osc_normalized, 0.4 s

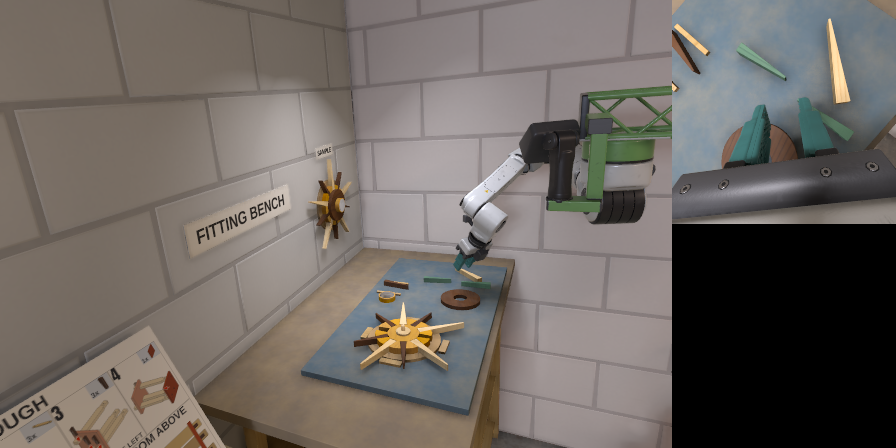R 715 -173 114, 44 -36 -82, -63 -78 0, 33. Base. Camera 442 1172 679, 46 -84 -28, -89 -46 -9

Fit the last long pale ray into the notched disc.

[-0.015, -0.533, -0.154, -0.022, -0.035, -0.022, 0.30, 0.000, 0.000, 0.000]
